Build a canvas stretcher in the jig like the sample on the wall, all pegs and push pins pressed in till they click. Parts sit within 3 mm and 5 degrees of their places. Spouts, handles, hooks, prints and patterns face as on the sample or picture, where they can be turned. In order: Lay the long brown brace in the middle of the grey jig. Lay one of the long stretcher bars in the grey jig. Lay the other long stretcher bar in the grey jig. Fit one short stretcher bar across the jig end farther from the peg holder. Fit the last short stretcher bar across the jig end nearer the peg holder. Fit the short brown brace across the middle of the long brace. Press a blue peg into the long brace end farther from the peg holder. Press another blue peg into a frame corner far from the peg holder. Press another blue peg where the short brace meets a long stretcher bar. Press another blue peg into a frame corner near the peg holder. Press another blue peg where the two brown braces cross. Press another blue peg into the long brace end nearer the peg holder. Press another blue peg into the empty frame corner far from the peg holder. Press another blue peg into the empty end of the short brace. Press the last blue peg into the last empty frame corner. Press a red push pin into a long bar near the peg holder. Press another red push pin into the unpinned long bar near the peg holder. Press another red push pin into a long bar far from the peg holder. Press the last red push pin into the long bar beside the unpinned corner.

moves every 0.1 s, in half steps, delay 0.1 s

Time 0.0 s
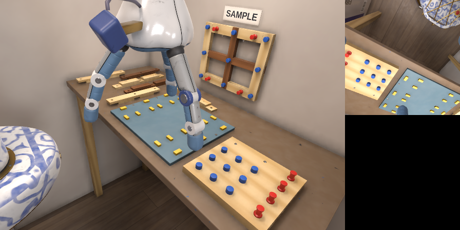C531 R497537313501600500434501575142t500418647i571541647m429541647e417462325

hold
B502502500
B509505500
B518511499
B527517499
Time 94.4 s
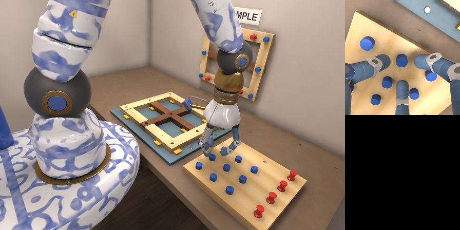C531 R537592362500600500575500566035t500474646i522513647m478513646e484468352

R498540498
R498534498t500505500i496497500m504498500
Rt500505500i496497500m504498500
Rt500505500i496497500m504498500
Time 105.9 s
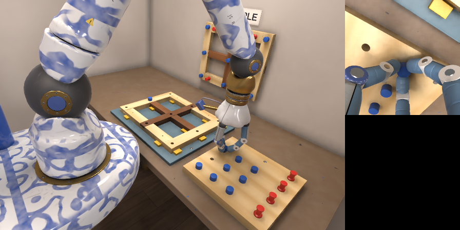C531 R547596371500600500575500566012t500488646i513507646m487508646e493474355

R489450527t500512494i487492492m515490491
R476452554
R462468581
R455488597
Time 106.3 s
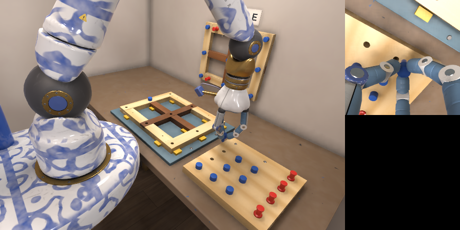C531 R544586376500600500575500566012t500488646i513507646m487508646e486470355

R452498606
R452500606
R450500606
R450500606
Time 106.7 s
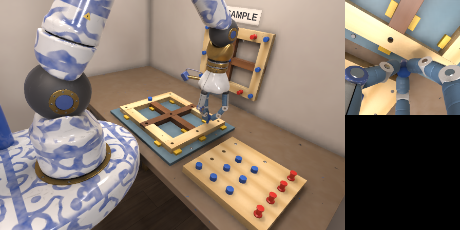C531 R535585398500600500575500566012t500488646i513507646m487508646e483470362

R451500608
R452500606
R452500606t500513493i486492492m516490490
R452500604
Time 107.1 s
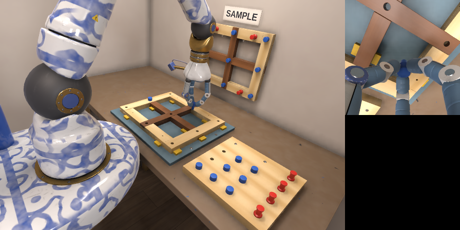C531 R524585420500600500575500566012t500488646i513507646m487508646e481473372

R451500608
R451500608m516489490
R452502606t500514492i483491490m518488488
R454502601t500516491i481490488m520487486
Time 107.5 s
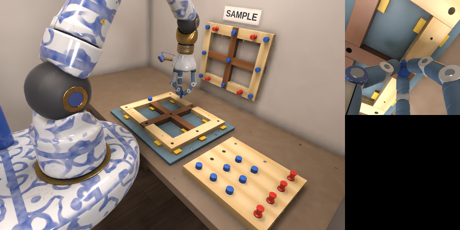C531 R514585442500600500575501566011t500488646i513507646m487508646e479478383

R461510586t500517491i481489488m521487486
R470516563
R486512531
R496504509t500514493i484491490m518488489
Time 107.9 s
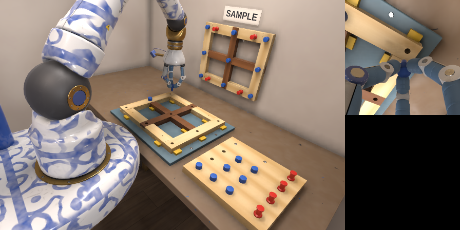C531 R506587460500600500575501566011t500489646i513507646m487508646e478485394

Rt500511494i487493492m515490491
hold
hold
R500508498
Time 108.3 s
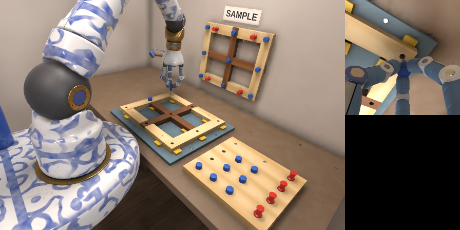C531 R505587461500600500575500566011t500488646i513508646m487508646e478486395

R499518496
R499522496
R500518498
R500516498
